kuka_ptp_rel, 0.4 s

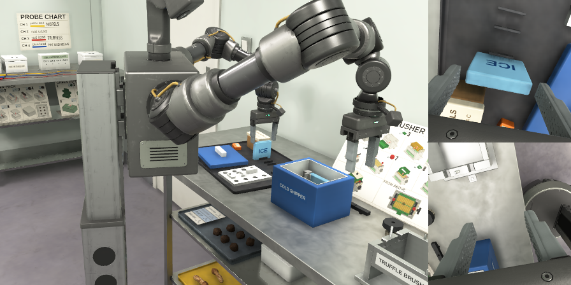R joints 137 42 -127 109 -77 30 38, 482 -348 292, 0 0 -100, -93 -36 0, 56. L joints 110 52 -128 100 -67 8 -121, 501 434 92, 0 0 -100, -97 -24 0, 88. Torso joints 758. Base. Camera -44 -1225 666, 19 93 -32, 98 -19 3

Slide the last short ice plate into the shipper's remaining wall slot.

R: PTP_REL {A1 -0.06, A2 0.00, A3 -0.04, A4 -0.11, A5 0.02, A6 -0.01, A7 -0.11}
L: PTP_REL {A1 -1.19, A2 -0.12, A3 -0.08, A4 -0.28, A5 0.90, A6 -0.71, A7 -0.03}
